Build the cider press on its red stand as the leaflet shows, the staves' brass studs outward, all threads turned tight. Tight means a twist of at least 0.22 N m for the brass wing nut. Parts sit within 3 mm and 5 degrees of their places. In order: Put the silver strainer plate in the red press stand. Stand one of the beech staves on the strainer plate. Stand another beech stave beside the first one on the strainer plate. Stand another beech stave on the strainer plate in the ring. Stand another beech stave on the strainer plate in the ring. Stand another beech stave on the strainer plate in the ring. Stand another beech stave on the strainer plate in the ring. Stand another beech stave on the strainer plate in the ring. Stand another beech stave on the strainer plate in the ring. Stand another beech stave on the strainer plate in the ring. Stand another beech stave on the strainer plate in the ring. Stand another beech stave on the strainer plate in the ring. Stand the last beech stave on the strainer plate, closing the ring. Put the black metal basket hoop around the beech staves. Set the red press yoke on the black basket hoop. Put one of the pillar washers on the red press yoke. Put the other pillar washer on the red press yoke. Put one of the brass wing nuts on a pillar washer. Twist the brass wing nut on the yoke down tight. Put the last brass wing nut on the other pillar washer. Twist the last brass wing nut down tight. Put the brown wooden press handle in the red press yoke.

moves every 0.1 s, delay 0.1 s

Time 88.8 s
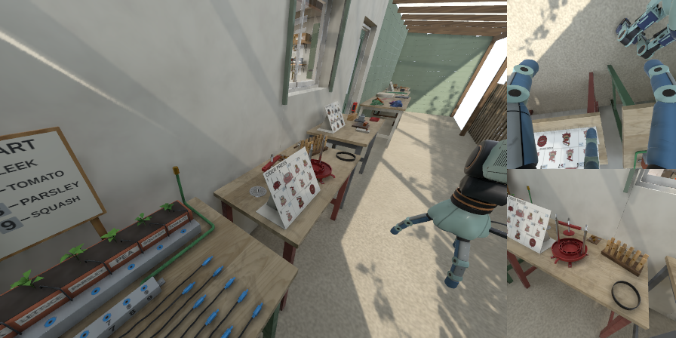C530 R615598318499600500402499481142t500418647i571541647m429541647e558513257

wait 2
B501498501
B502496502
B502494504
B503492505
B504489505
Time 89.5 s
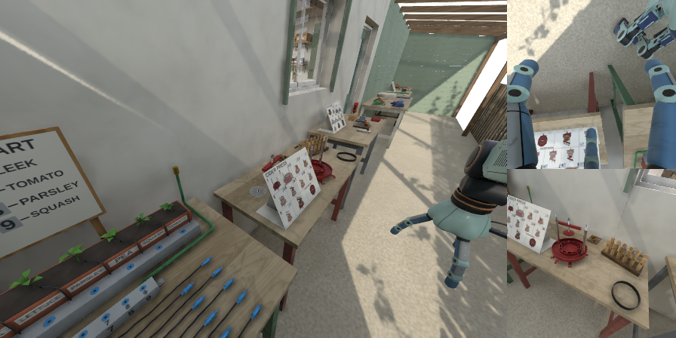C530 R615598318499600500402499481142t500418647i571541647m429541647e558513257

B505487506
B505486508
B506484509
B507482510
B508481511
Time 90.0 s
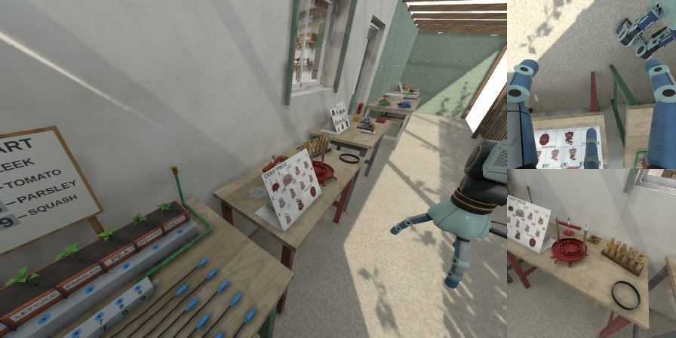C530 R615597318499600500402499481142t500418647i571541647m429541647e558513257

B508479512
B509477512
B509475513
B510473514
B511472515
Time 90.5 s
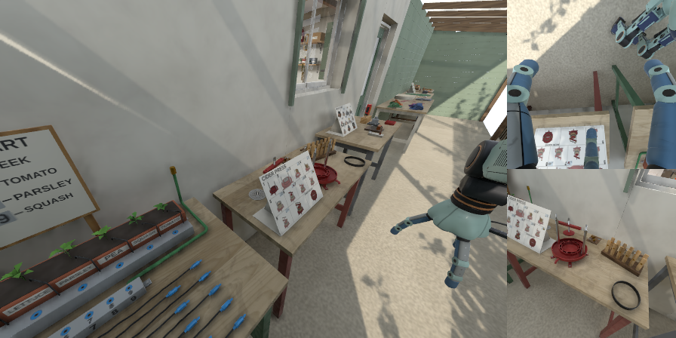C530 R615597318499600500402499481142t500418647i571541647m429541647e558513257

B512471516
B512469517
B513468518
B513467518
B513466519
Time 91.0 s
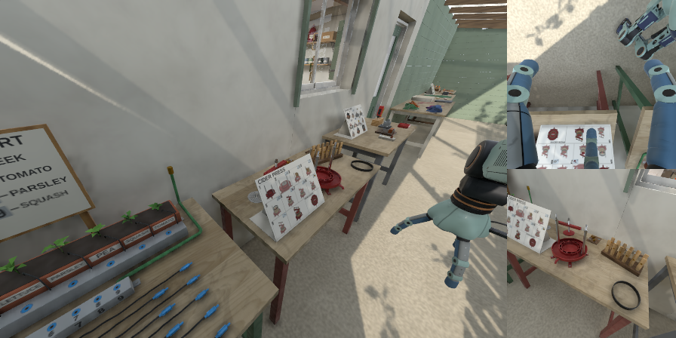C530 R615598318499600500402499481142t500418647i571541647m429541647e558513257

B514464520
B515463520
B515463520
B515462521
B515461521
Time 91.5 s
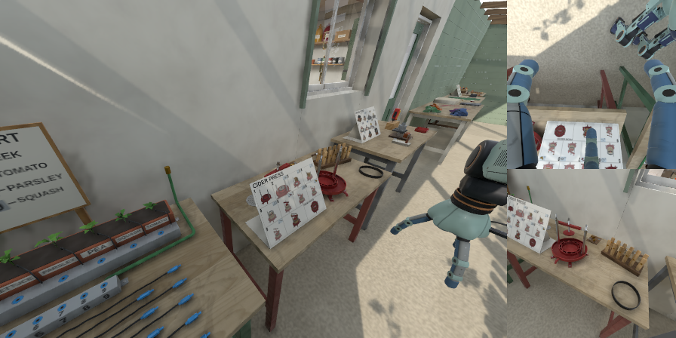C530 R615598318499600500402499481142t500418647i571541647m429541647e558513257

B515460521
B516461521
B516460522
B516460522
B516459522
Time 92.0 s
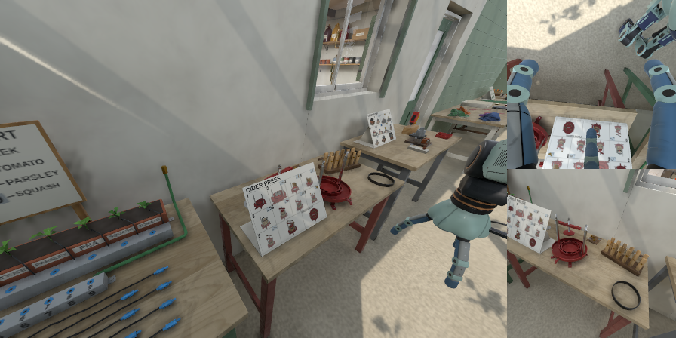C530 R615598318499600500402499481142t500418647i571541647m429541647e558513257

B516459523
B516459523
B516460522
B516460521
B516460522
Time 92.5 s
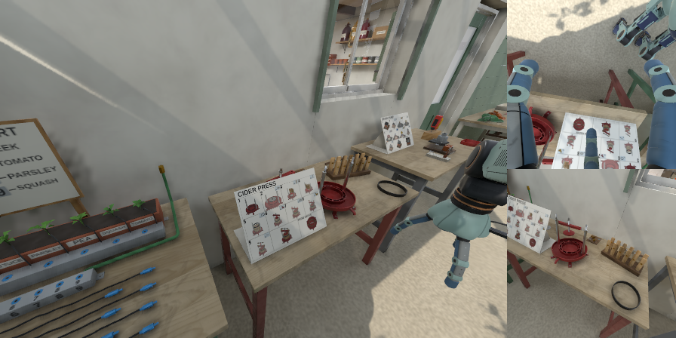C530 R615598318499600500402499481142t500418647i571541647m429541647e558513257

B516460522
B516462521
B515462521
B515462521
B514463520
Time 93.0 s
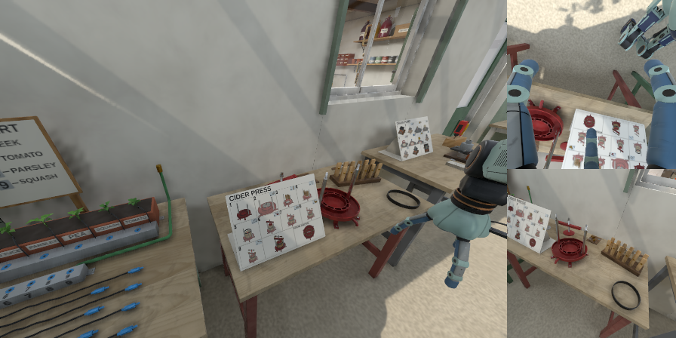C530 R615598318499600500402499481142t500418647i571541647m429541647e558513257

B514464520
B514465519
B514465519
B513467518
B512469517
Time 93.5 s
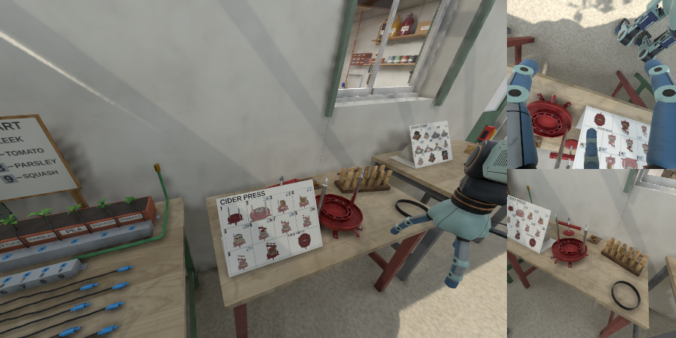C530 R615598318499600500402499481142t500418647i571541647m429541647e558513257

B512470516
B511471516
B511472515
B510474514
B509476513
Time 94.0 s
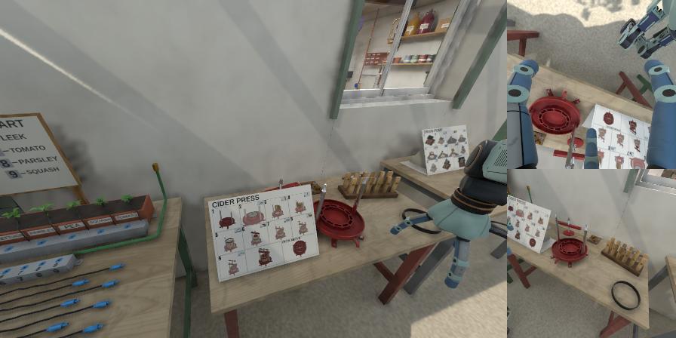C530 R615598318499600500402499481142t500418647i571541647m429541647e558513257

B509477513
B508479512
B507481510
B507483509
B506485508
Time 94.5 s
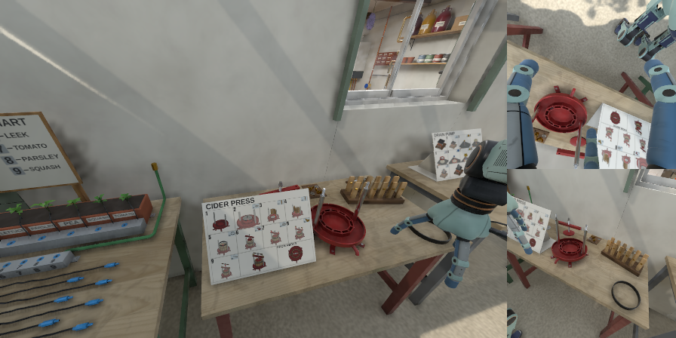C530 R615598318499600500402499481142t500418647i571541647m429541647e558513257

B505487507
B504488506
B504490505
B503492505
B502495503
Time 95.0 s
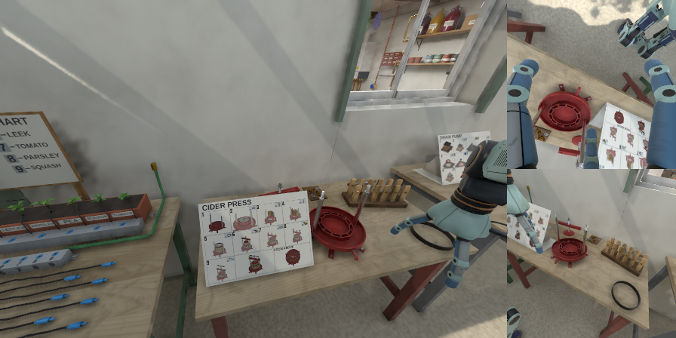C530 R615598318499600500402499481142t500418647i571541647m429541647e558513257

B501497502
hold
B503497500
B507493500
B512487500
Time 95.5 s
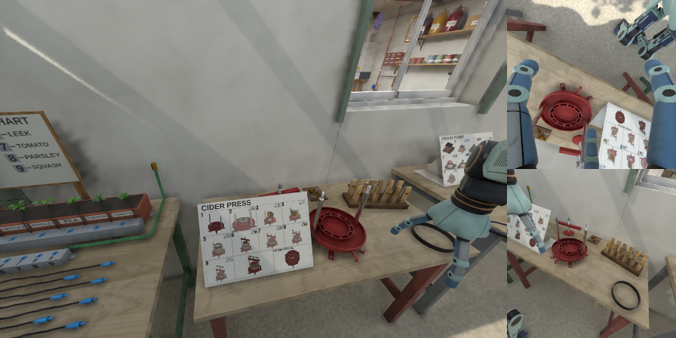C530 R615597318499600500402499481142t500418647i571541647m429541647e559513257

B517481500
B522476500
B526473500
B529469500
B531467500
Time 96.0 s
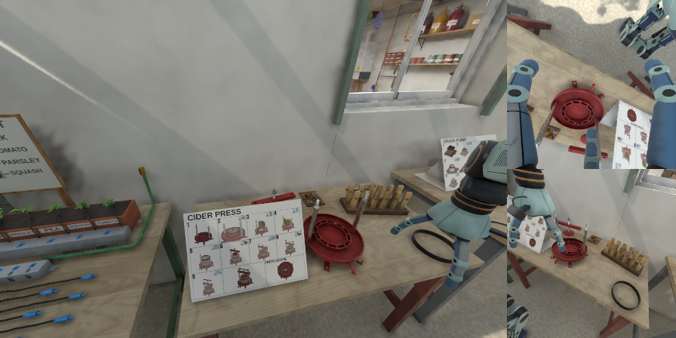C530 R615598318499600500402499481142t500418647i571541647m429541647e559513257

B534464500
B534464500
B534464500
B533465500
B532466500
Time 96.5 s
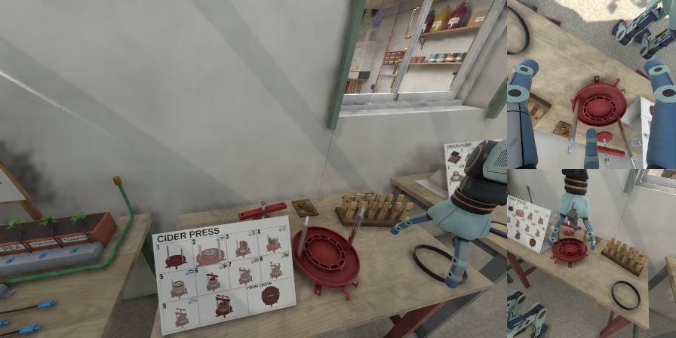C530 R615598318499600500402499481142t500418647i571541647m429541647e558513257

B529469500
B526472500
B522477500
B518481500
B513486500
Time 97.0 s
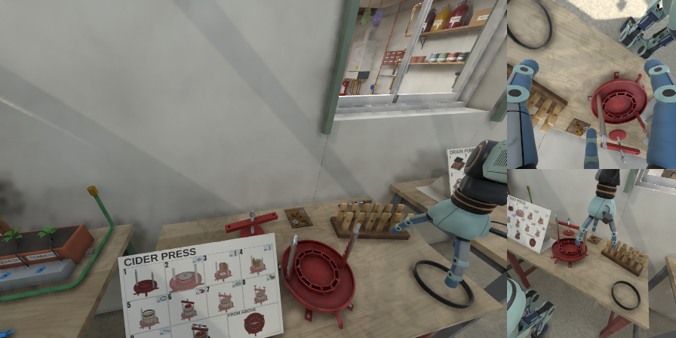C530 R615598318499600500402499481142t500418647i571541647m429541647e558513256

B508491500
hold
hold
R499498499t500501500i499500500m501500500
R498493502t500512500i490494500m510494500
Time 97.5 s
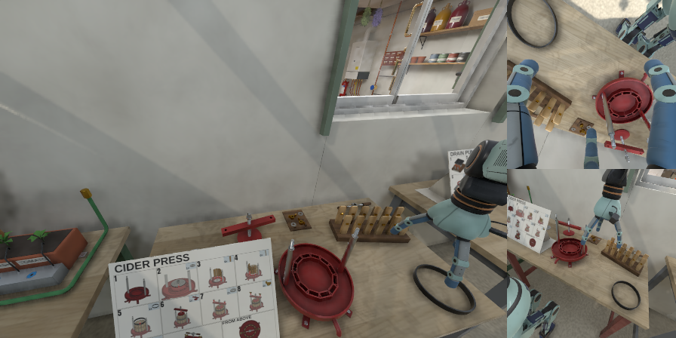C530 R615597318499600500402499481142t500418647i571541647m430541647e559513257

R494487505
R482482512t500510499i491495499m509495499
R469482519500501500500t500507499i491495499m509495499
R457487527t500506500i490495500m510495500
R449493531t500505500i490494500m510494500
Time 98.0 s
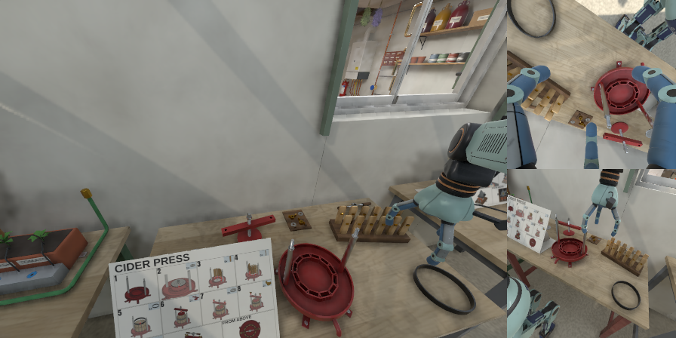C530 R603589326500600499402500482111t500435646i554531646m446531646e555513256

R446499531501501501500t500506500i489494500m511494500
R445503529501502501500t500507500i490494500m510494500
R444507527t500508500i490494500m510494500
R442511526501501501500t500509500i490494500m510494500
R443515523t500509500i490494500m510494500
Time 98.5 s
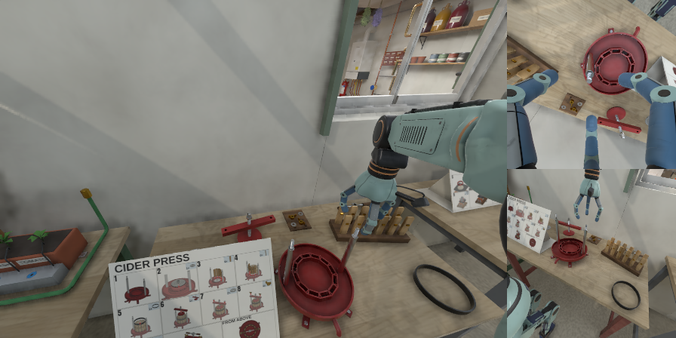C530 R573592341500600500401500484080t500446646i539522647m461522647e553514259

R442517520500502501500t500509500i490494500m510494500
R442519518t500512500i490494500m510494500
R443522517501501501500t500512500i489494500m511494500
R442524516501501501500t500512500i496497500m504497500
R443526514501502501500t500512500i495497500m505497500
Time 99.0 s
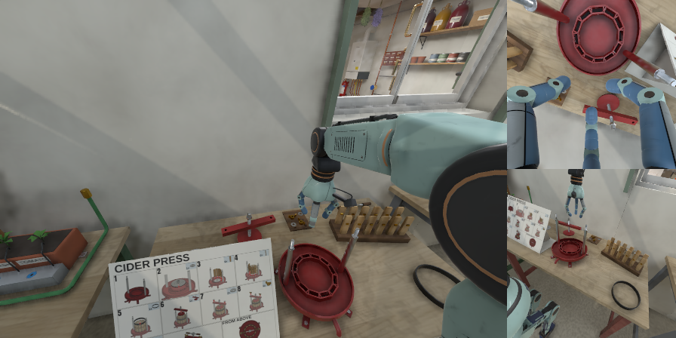C530 R543602351501600500401501487046t500464647i525514647m475514647e548517268

R444527513i499500500m501499500
R445527512500501502500t500505499i490494497m510494497
R444529510500501502500t500504500i498499500m502499500
R444529509501502501500t500506498i493496497m508496497
R443528507t500514495i486492493m514492493
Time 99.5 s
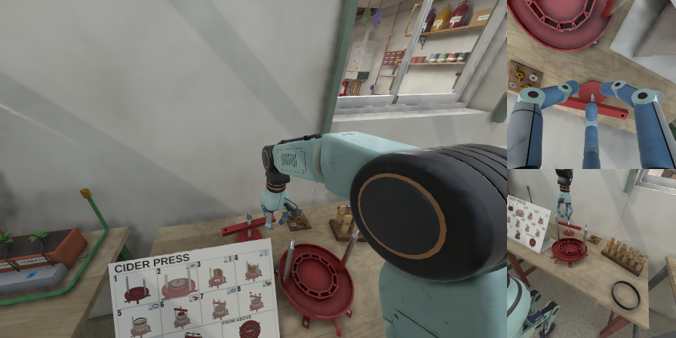C530 R513616357500600500401500490029t500475646i519511645m482511645e539525280

R442527505500501501500t500500501i503502501m497502501
R443526503500501501500
R442526501
R441525499501501501500
R441523497
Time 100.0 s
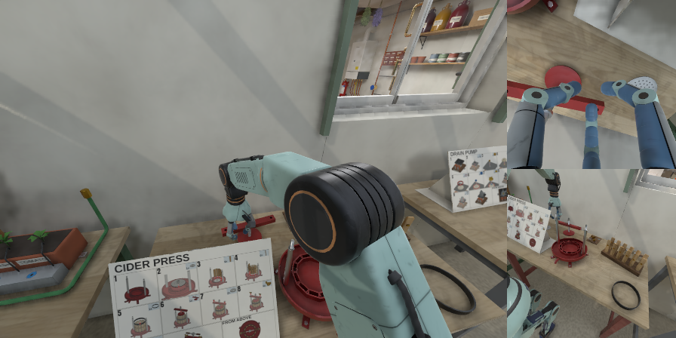C530 R482630358501600500400501492033t500475647i521512646m479512646e523536289

R440523495500501501500
R442523495500501501500
R443524494500501501500
R445526493
R453528494501501501500
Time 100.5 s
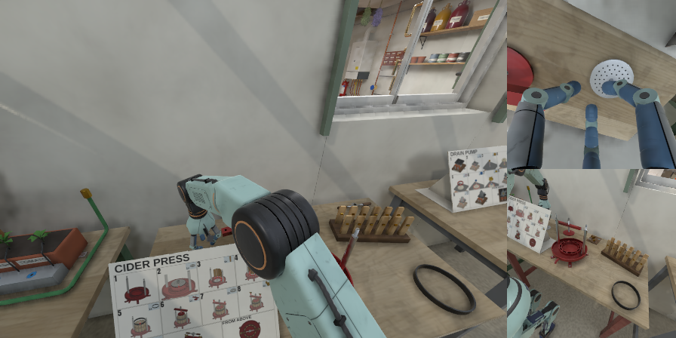C530 R450642355501600499400501494033t500475647i521512646m479512646e505554294

R463528495
R478525497
R489520499
R497510500
hold
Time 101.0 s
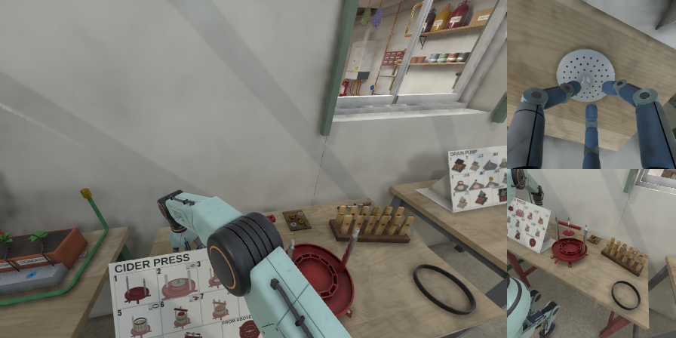C530 R439654354500600500400500494033t500475647i521512646m479512646e497564295

hold
hold
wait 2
R500500501
hold
hold
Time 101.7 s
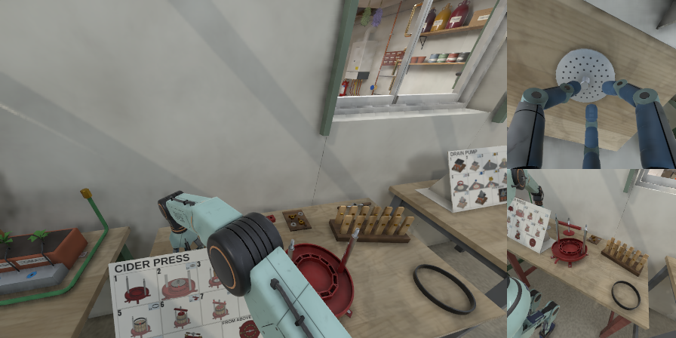C530 R439654354500600500400500494033t500475647i521512646m479512646e497564295

hold
R503505502
R505511505
R505517506
R504520505
R503519503
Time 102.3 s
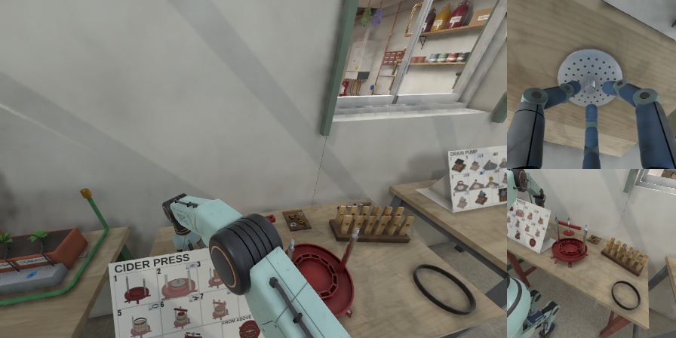C530 R441660356500600500400500494033t500475647i521512646m479512646e497568297

R501515501t500505500i496498500m504498500
R500509500
R500503500500500500500t500506500i496498500m504498500
Rt500506500i496497500m504497500
Rt500505500i496497500m504497500
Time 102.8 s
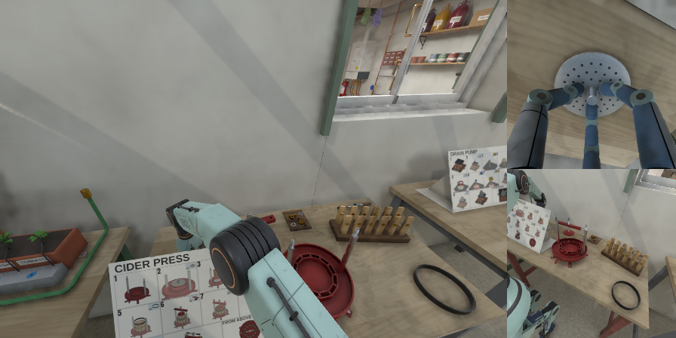C530 R441665357500600500400500494022t500482647i517510646m483510647e497570298

Rt500506500i496497500m504497500
Rt500505500i496498500m504498500
Rt500506500i499500500m504498500
Rt500500499m505498500
Rt500504498i495497498m504498498
Rt500510494i487492493m510494493
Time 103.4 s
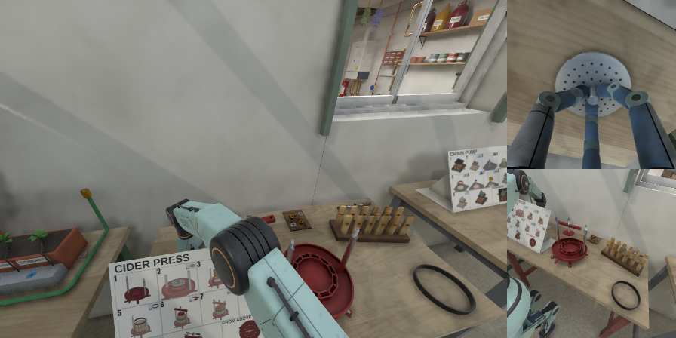C530 R441664357500600500400500494013t500487647i514508647m488507647e497570298

Rt500514494i483490491m514492491
R500498500t500513494
R500491500t500512494i485491491
R500482500
R504471500500501500500i485490491
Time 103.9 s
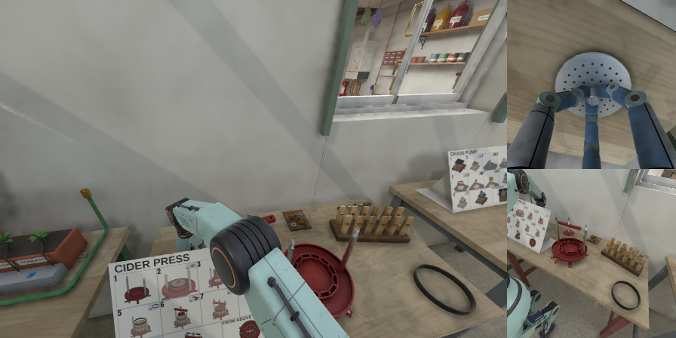C530 R441661357500600500400500494010t500489647i513508647m489507646e497568297

R512462500499503500500i484490490m514492491
R526457501500506500500t500514493i482488489m516490490
R540457501500510500500t500515491i480487487m518489488
R551463501499513500500t500516491i479487486m519489487
R557469502499514500500
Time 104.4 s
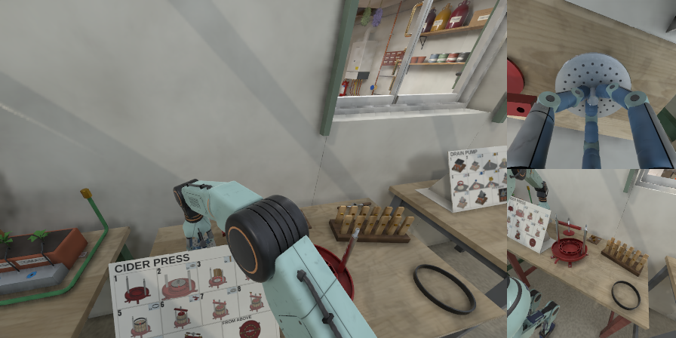C530 R457640357500600500400500508010t500489646i513508647m489506646e509549294

R560473504500515499500
R560476505500516499500
R561478505499517499500
R562480506499517500500
R563482505499517500500
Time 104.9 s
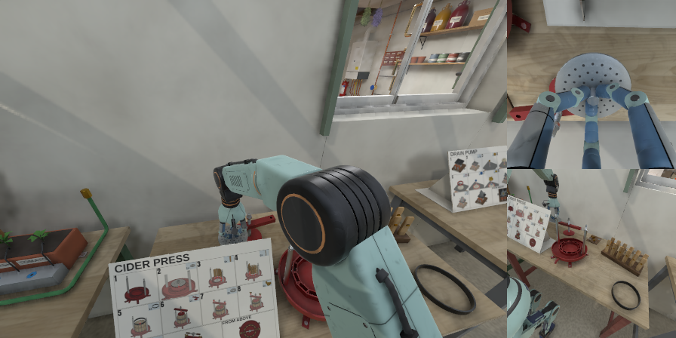C530 R490628359499600500407499537010t500489646i513508647m489506646e528533288

R563483503500517499500
R563485500500518499500
R562487496500518499500
R562491488499517499500
R560494480499516499500
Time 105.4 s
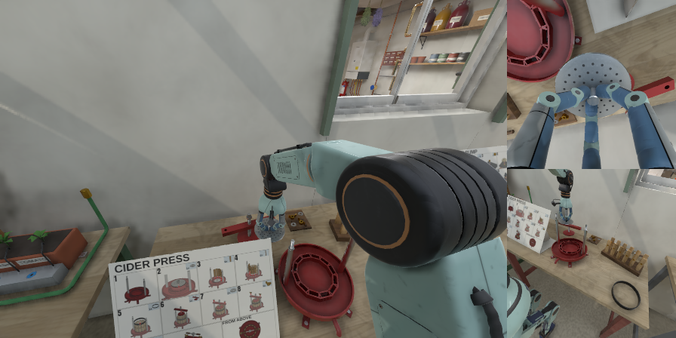C530 R523621357499600500424500565010t500489646i513508647m489506646e542524280

R556499471500515499500
R552505464500514500500i480486486m519490487
R545516461500512500500
R537527463499510499500
R525536472499507499500
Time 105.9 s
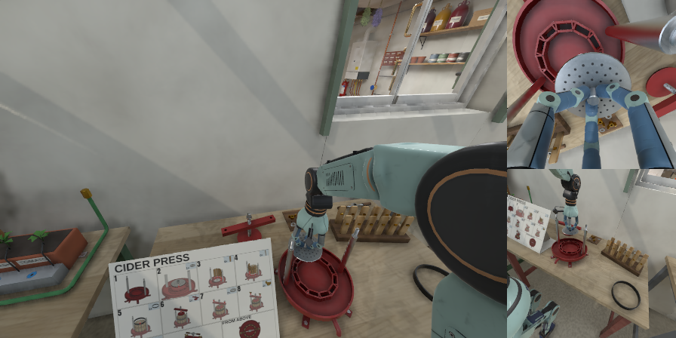C530 R549627339499600500442499581010t500489646i513508647m489506646e549517267

R516540482499504499500
R508533491
R502522497
R500511499
hold
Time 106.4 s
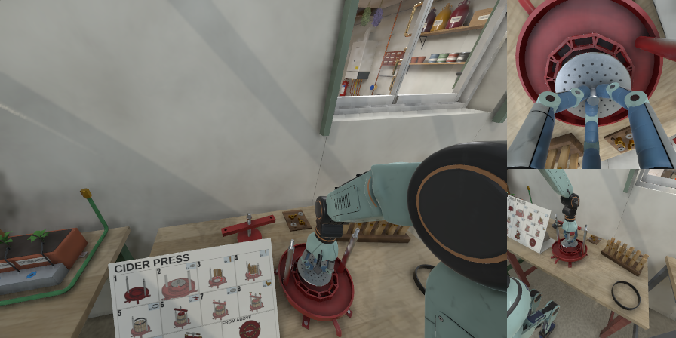C530 R554642334500600499445500583010t500489646i513508647m489506646e550519272

hold
R500500500
R501502500
R501504500
R502505500500501501500
R502505500499501501500
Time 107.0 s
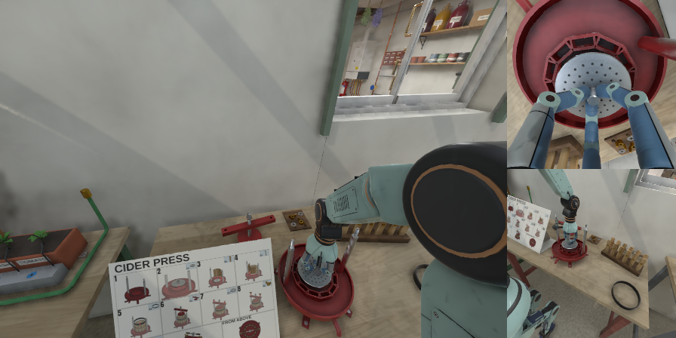C530 R554644334500600499445500584010t500489646i513508647m489506646e551520273

R502504500
R502504500
R502505499
R501505499
R500505500
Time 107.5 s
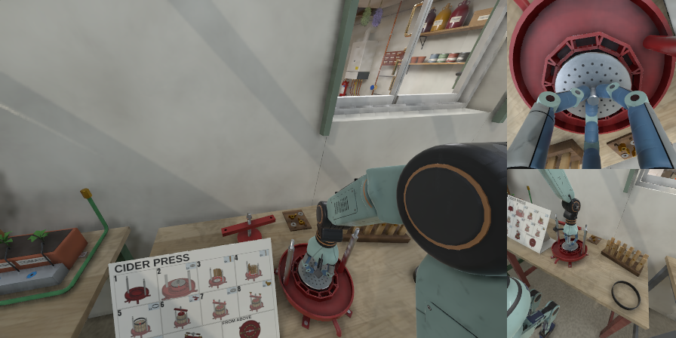C530 R555647334499600499446501584010t500489646i513508647m489506646e551521275

R500505500
R500505500
R500505500500500501500
R500505500
R500505499i480485486m519491489
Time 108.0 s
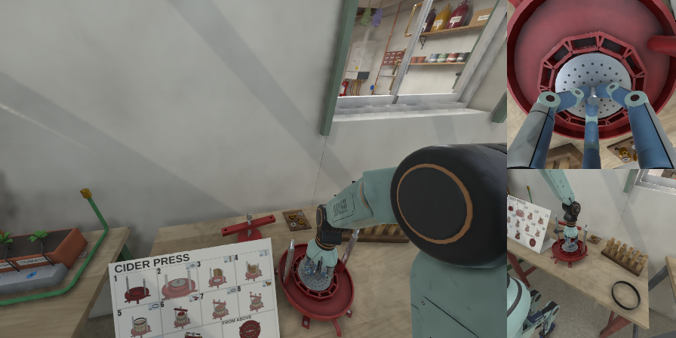C530 R555650334498600499446500584010t500489646i513508647m489506646e551522278

R500505499
R500505500
R500505500
R500505500
R500505500
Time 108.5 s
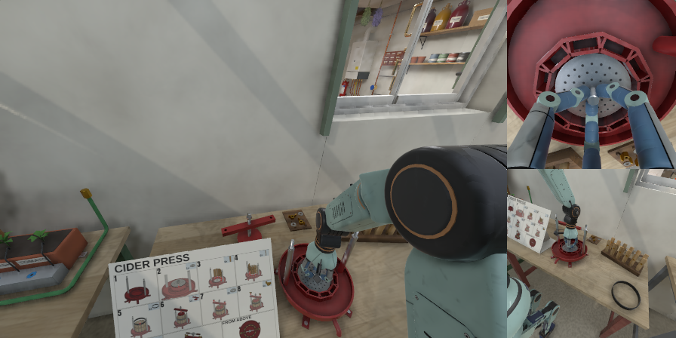C530 R555653334498600499446500584010t500489646i513508647m489507646e551523280

R500505500
R500499500
hold
hold
hold
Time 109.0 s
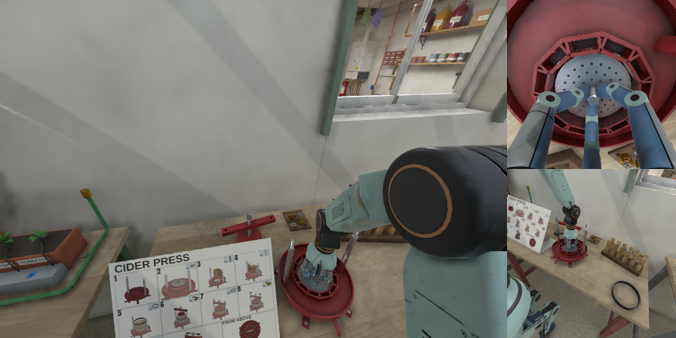C530 R555653334498600499446500584012t500488647i514508647m489507647e551523280

Rt501515492m518490488
hold
R500500500t501513493i482488488m516491490
Rt500506498i492495496m507496497
Rt500499500i501500500m500501500
Rt500497500i502501500m498502500
Rt500496500i504502500m496502500
R500501500t500488499i509505499m490505499
Rt500490500i507504500m492504500
Rt500492500i503502500
R500499500t500498500
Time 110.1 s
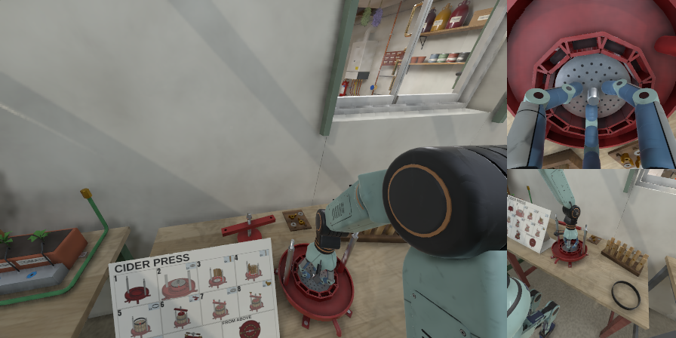C530 R555653334498600499446500584032t500476647i522512647m480512646e551524280

R500493500t500499500
R500486500i499500500
R501482502499503500500
R502481504499509500500
R504479508500519499500
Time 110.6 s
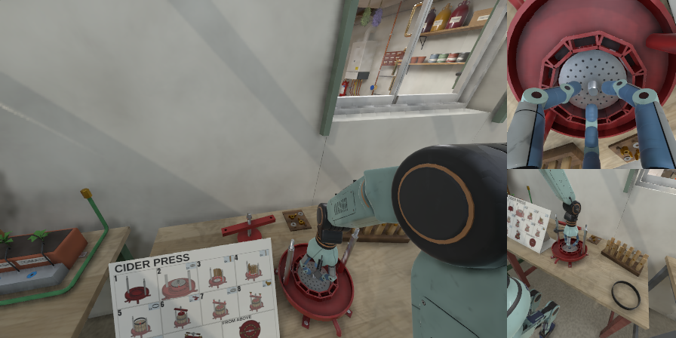C530 R555646335498600498451501587032t500476647i521512647m479512646e551521276

R505476512500530499500
R505474515500540500500
R505475516499546500500
R505476517499549499500
R504478516500550499500
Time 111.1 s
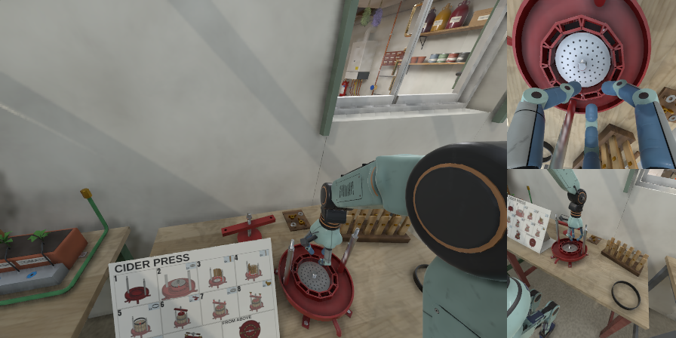C530 R558633342499600498522502597032t500476647i521512647m479512646e552520273

R504481515500550500500
R504484515500550500500
R507486516500550500500
R510486517500550500500
R516485518500550499500
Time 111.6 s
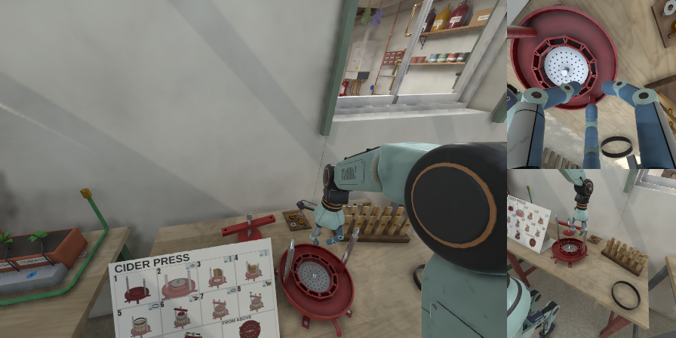C530 R561624351498600499592502539032t500476647i521512647m479512646e553521275

R520485519500549499500
R523486519500549500500
R526489518500549500500
R526494516500550499500
R523500514500549499500
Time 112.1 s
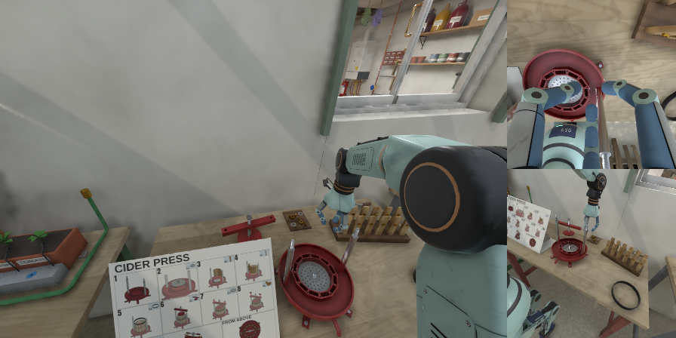C530 R574617361499600499587501450032t500476647i521512647m479512646e557525282

R521505513501550499500
R518509510501549500500
R515512508501545500500
R512513507501541499500
R508512504500531499500
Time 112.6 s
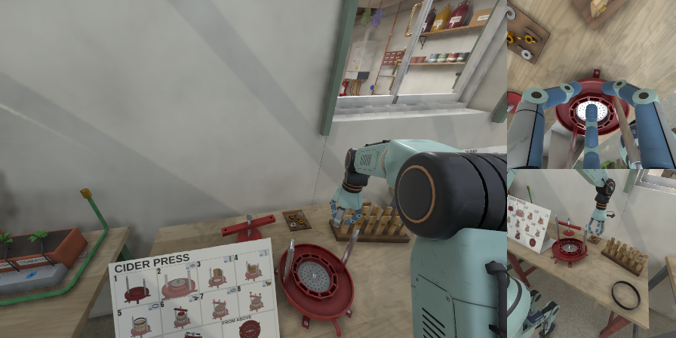C530 R583622366500600500518500402032t500476647i521512647m479512646e561529288

R505510502500521500500
R503506501501511500500
hold
hold
hold
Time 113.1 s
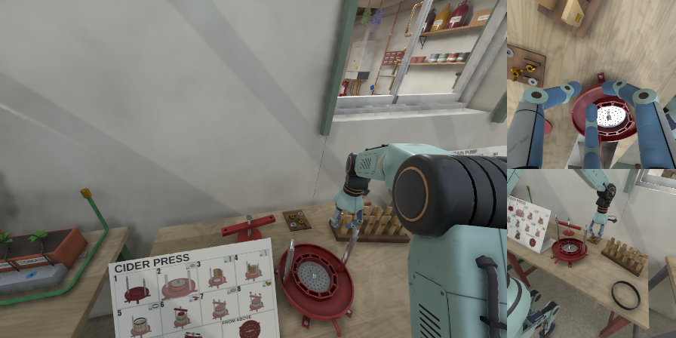C530 R585625367500600501498501400032t500476647i521512647m479512646e562530289

hold
hold
R499500499
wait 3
B500499500
B502495500
B504488500
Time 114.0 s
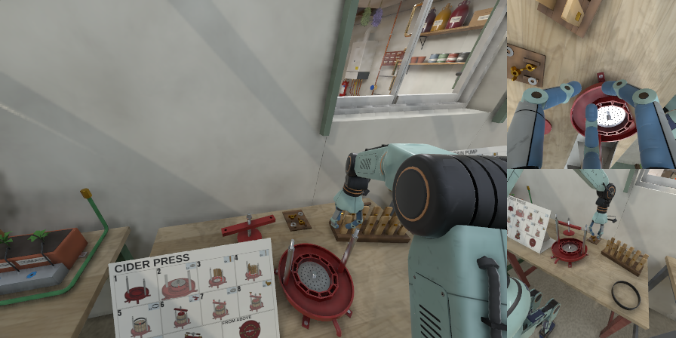C530 R585625366500600501498501400032t500476647i521512647m479512646e562530289

B506481500
B508476500
B509471500
B510468500
B511466500
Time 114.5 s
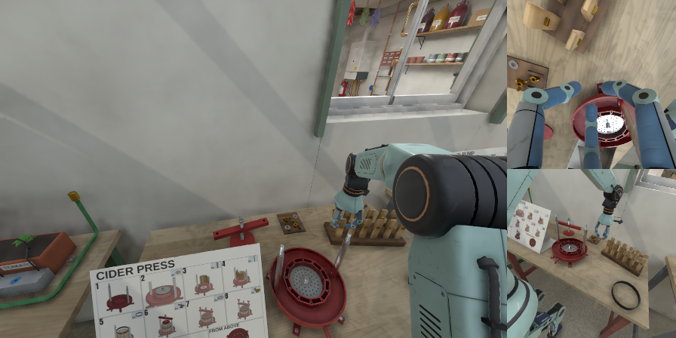C530 R585625366500600501498501400032t500476647i521512647m479512646e564530290

B511467500
B510468500
B509471500
B508475500
B506481500
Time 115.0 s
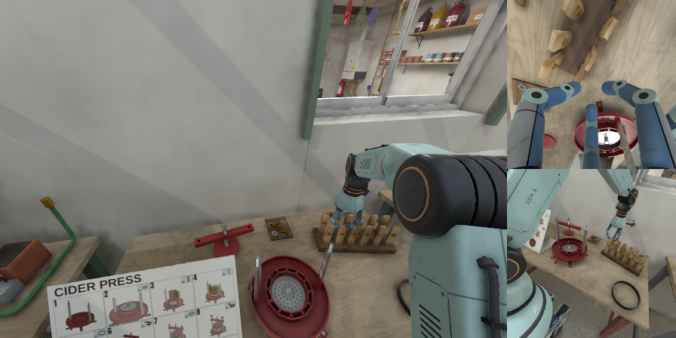C530 R584625366500600501498501400032t500476647i521512647m479512646e562530289

B504487500
B502493500
hold
hold
R501501499
